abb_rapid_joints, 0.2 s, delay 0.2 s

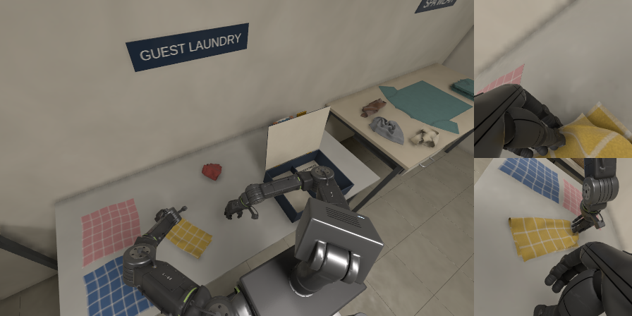R joints 69 38 -88 118 61 -59 19, 414 -20 162, -5 -10 -99, 43 90 -11, 24, tips 13 21 105, 17 58 105, 4 57 106, -11 58 102, -23 59 91. L joints 76 35 -117 72 42 -48 97, 610 269 25, -3 -1 -100, -90 -44 3, 0, tips 12 -37 105, 18 -47 107, 3 -37 105, -11 -39 103, -24 -40 92. Torso joints 800. Base. Camera 51 213 1116, 54 -33 -77, -47 -88 5
T_ROB_R: MoveAbsJ [69.3,38.2,-88.3,118.4,60.8,-58.5,18.8], vmax, fine, tool0;
T_ROB_R: g_MoveTo 23.8;
T_ROB_R: Set_thumb [12.9,21.0,104.6];
T_ROB_R: Set_index [17.4,57.6,105.0];
T_ROB_R: Set_middle [3.7,57.2,105.7];
T_ROB_R: Set_ring [-10.5,57.8,102.4];
T_ROB_R: Set_little [-23.2,59.0,91.4];
T_ROB_L: MoveAbsJ [75.5,35.5,-116.7,72.4,42.4,-47.6,97.0], vmax, fine, tool0;
T_ROB_L: g_MoveTo 0.0;
T_ROB_L: Set_thumb [12.5,-37.5,105.2];
T_ROB_L: Set_index [18.3,-47.1,106.8];
T_ROB_L: Set_middle [3.3,-37.4,104.8];
T_ROB_L: Set_ring [-11.0,-39.1,102.7];
T_ROB_L: Set_little [-23.8,-40.3,92.3];
Set_torso [800.3];
Set_base [0.0,0.0,0.0];

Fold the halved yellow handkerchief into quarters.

T_ROB_R: g_MoveTo 24.0;
T_ROB_R: Set_thumb [13.3,20.2,104.3];
T_ROB_R: Set_middle [3.7,57.1,105.7];
T_ROB_R: Set_ring [-10.5,57.7,101.6];
T_ROB_R: Set_little [-23.0,58.8,91.3];
T_ROB_L: MoveAbsJ [76.2,35.7,-116.4,72.2,43.5,-47.8,95.7], vmax, fine, tool0;
T_ROB_L: g_MoveTo 62.8;
T_ROB_L: Set_thumb [12.6,0.1,103.9];
T_ROB_L: Set_index [18.0,-78.0,105.1];
T_ROB_L: Set_middle [3.0,-76.2,105.1];
T_ROB_L: Set_ring [-11.3,-74.1,103.3];
T_ROB_L: Set_little [-23.7,-78.4,90.9];
